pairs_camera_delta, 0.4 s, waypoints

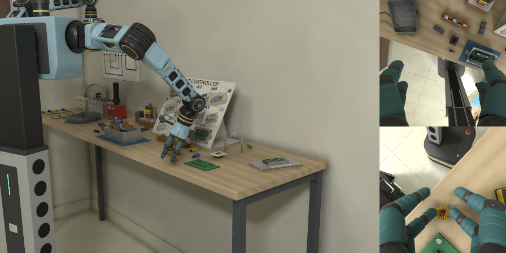R -76 105 1560, -41 88 23, 11 -21 97, 35, tips 19 -26 131, 19 26 131, -19 18 130, -19 -18 130. L -476 -395 2069, 1 98 21, 86 10 -50, 112, tips 19 66 131, 19 -66 131, -19 -66 131, -19 66 131. Base. Camera 461, -1 -98 -21

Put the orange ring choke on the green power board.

R: position x=+0 y=-41 z=-9 grip=+1 thumb thumb_x=+0 thumb_y=+0 thumb_z=+0 index index_x=+0 index_y=+1 index_z=+0 middle middle_x=+0 middle_y=-16 middle_z=-6 ring ring_x=+0 ring_y=+16 ring_z=-6 | L: position x=+0 y=+0 z=+0 rotation rx=-0.1 ry=+0.0 rz=+0.0 | base forward=+0 left=+0 turn_left=+0.0
